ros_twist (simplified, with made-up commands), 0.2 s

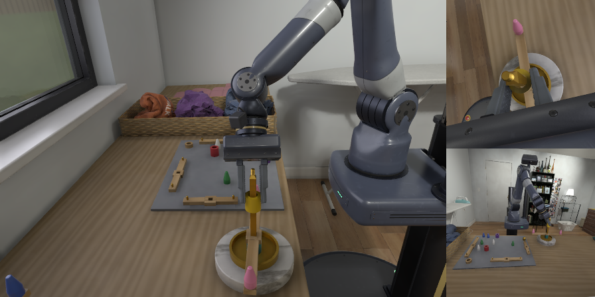R 411 280 173, 0 57 -82, 100 1 0, 29. Camera 422 775 524, 8 -89 -44, -100 -6 -5

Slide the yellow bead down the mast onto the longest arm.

twist: {linear: {x: -0.002, y: -0.003, z: -0.177}, angular: {x: 0.00, y: 0.00, z: 0.00}}
gripper: {position: 0.020}
